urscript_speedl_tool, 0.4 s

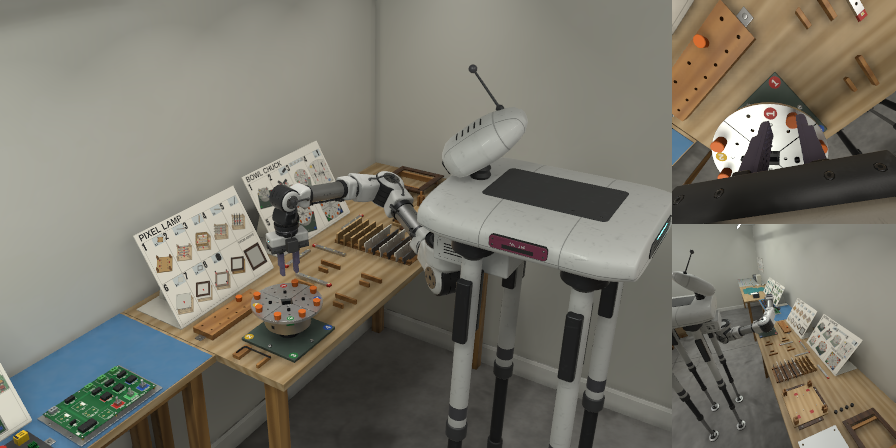R -155 1040 1801, 1 100 1, 90 -1 43, 30. Base. Camera 2063, -1 45 89, 100 2 0

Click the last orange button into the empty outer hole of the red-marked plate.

speedl(in_tool([0.145, -0.131, -0.003, 0.00, -0.01, 0.00]), a=5)
rq_move(185)
set_base([0.000, 0.000, 0.000])
